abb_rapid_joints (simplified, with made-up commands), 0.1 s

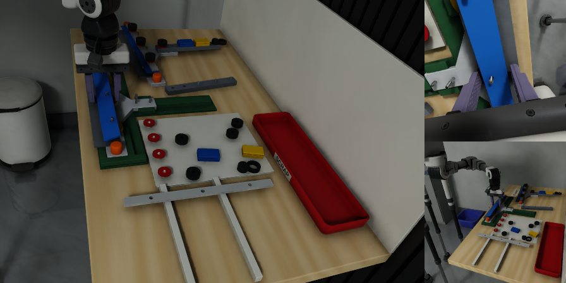R joints -94 84 96 134 98 89 47, 548 144 40, 1 -1 -100, -100 -2 -1, 46. Torso joints 638. Base. Camera 512 -601 536, 31 71 -64, 95 -29 15
MoveAbsJ [-93.5,83.8,96.4,134.4,98.5,89.0,47.5], v10, fine, tool0;
g_MoveTo 45.7;
Set_torso [638.1];
Set_base [0.0,0.0,0.0];

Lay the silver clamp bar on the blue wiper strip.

Set_base [-0.2,0.1,0.0];
